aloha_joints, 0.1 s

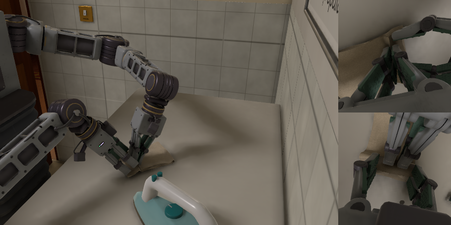R joints 47 28 -64 116 37 -76 31, 526 64 34, 45 40 -80, 68 -74 0, 70. L joints 72 36 -77 88 99 -90 4, 551 88 32, -29 -28 -91, -66 -64 40, 3. Torso joints 357. Camera 872 -640 584, -25 85 -46, 96 28 0
[1.258, 0.630, -1.345, 1.532, 1.729, -1.563, 0.070, 0.03, 0.812, 0.481, -1.108, 2.025, 0.643, -1.320, 0.537, 0.63, 0.357]

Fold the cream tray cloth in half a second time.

[1.258, 0.630, -1.345, 1.531, 1.729, -1.563, 0.070, 0.05, 0.815, 0.473, -1.110, 2.015, 0.643, -1.319, 0.535, 0.63, 0.357]
